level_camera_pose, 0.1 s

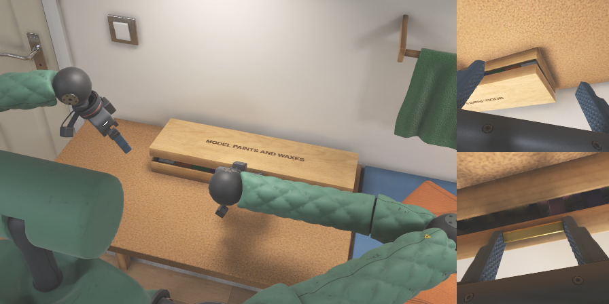R 45 998 1021, 23 57 79, -96 0 29, 70. L -299 878 1040, 30 93 23, -62 0 78, 110. Base. Camera 1882, 0 67 74, 100 0 0
R511750505523557579404500529070 L425719510530593523438500578110 B500500500

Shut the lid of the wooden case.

R511751505524556579404500529064
